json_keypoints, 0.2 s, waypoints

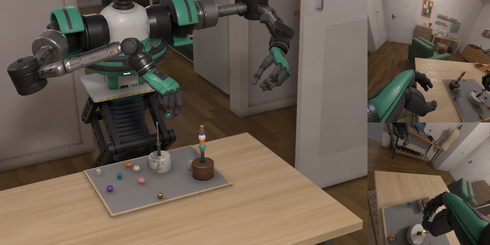R 520 -33 175, 0 -1 -100, 76 65 -1, 12, tips 15 31 125, 24 57 126, 6 60 126, -10 41 59, -22 41 54. L 505 281 201, 6 -76 -64, -100 -9 1, 31, tips 15 -24 125, 24 -70 125, 6 -70 125, -10 -40 66, -21 -39 60. Base. Camera 2057 -626 884, -84 35 -41, 40 91 -4
{"right": {"points": [520.1, -32.3, 295.0, 507.6, -43.5, 175.1, 532.3, -22.6, 175.0], "thumb": [14.9, 31.1, 124.5], "index": [23.9, 57.1, 125.5], "middle": [6.1, 59.7, 125.5], "ring": [-10.3, 41.1, 58.9], "little": [-21.5, 40.7, 53.5]}, "left": {"points": [498.0, 372.8, 277.8, 479.9, 278.8, 200.9, 530.9, 283.4, 200.4], "thumb": [15.3, -23.5, 124.9], "index": [23.9, -69.6, 125.2], "middle": [6.1, -69.9, 125.1], "ring": [-10.1, -40.0, 65.9], "little": [-21.5, -38.9, 59.5]}, "base": [0.0, 0.0, 0.000]}

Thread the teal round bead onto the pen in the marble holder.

{"right": {"points": [534.0, -66.1, 311.5, 525.8, -73.4, 191.6, 541.1, -60.5, 191.4], "thumb": [15.8, 37.5, 122.7], "index": [23.0, 53.3, 124.3], "middle": [6.0, 56.8, 124.5], "ring": [-10.1, 41.1, 58.9], "little": [-20.9, 40.1, 54.2]}, "left": {"points": [497.9, 372.5, 278.0, 479.9, 278.5, 201.3, 530.7, 283.0, 200.7], "thumb": [15.3, -23.6, 125.0], "index": [23.9, -68.9, 125.2], "middle": [6.1, -70.0, 125.0], "ring": [-10.2, -40.1, 65.9], "little": [-20.6, -38.9, 60.0]}}
